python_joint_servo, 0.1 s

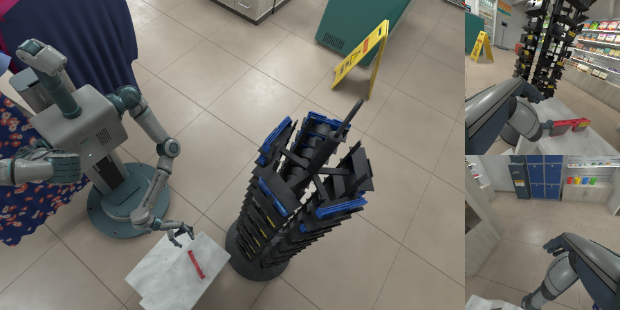R joints 123 -15 -130 116 -148 124 131, 271 -488 1070, 59 19 -79, -1 -97 -25, 93, tips 15 -10 122, 21 103 119, 4 105 123, -13 105 119, -28 101 98. L joints 43 9 100 79 -63 114 -54, 604 -14 579, 84 -18 -52, -27 -95 -12, 47, tips 15 -24 122, 21 -84 123, 4 -88 123, -8 -25 77, -19 -28 73. Torso joints 574. Camera 878 -146 1857, -28 42 -87, 76 65 7
right.servo_j([2.140, -0.269, -2.261, 2.022, -2.581, 2.173, 2.293])
right.gripper.move(0.093)
right.move_thumb(0.015, -0.010, 0.122)
right.move_index(0.021, 0.103, 0.119)
right.move_middle(0.004, 0.105, 0.123)
right.move_ring(-0.013, 0.105, 0.119)
right.move_little(-0.028, 0.101, 0.098)
left.servo_j([0.743, 0.156, 1.748, 1.380, -1.103, 1.995, -0.943])
left.gripper.move(0.047)
left.move_thumb(0.015, -0.024, 0.122)
left.move_index(0.021, -0.084, 0.123)
left.move_middle(0.004, -0.088, 0.123)
left.move_ring(-0.008, -0.025, 0.077)
left.move_little(-0.019, -0.028, 0.073)
torso.move(0.574)

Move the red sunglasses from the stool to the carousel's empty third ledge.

left.servo_j([0.738, 0.088, 1.738, 1.240, -1.069, 1.907, -0.851])
left.move_thumb(0.015, -0.023, 0.122)
left.move_index(0.020, -0.085, 0.123)
left.move_middle(0.004, -0.089, 0.124)
left.move_ring(-0.009, -0.026, 0.078)
left.move_little(-0.016, -0.029, 0.072)
